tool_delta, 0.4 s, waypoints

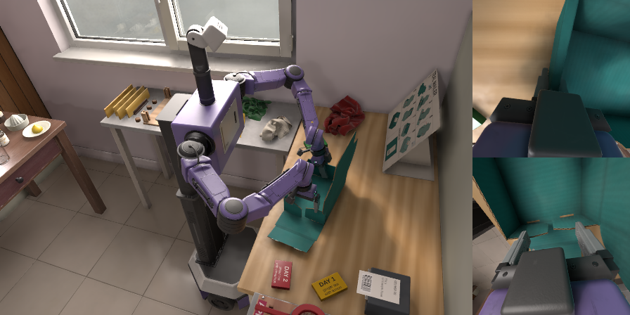R 153 1127 946, 7 99 9, 86 -2 -51, 93. L 283 1192 1175, 25 95 -15, -52 0 -86, 14. Base. Camera 1219, -7 66 75, 99 11 0

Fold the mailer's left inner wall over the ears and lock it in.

R497502511502499500501 L495501524500499500496 B500500500
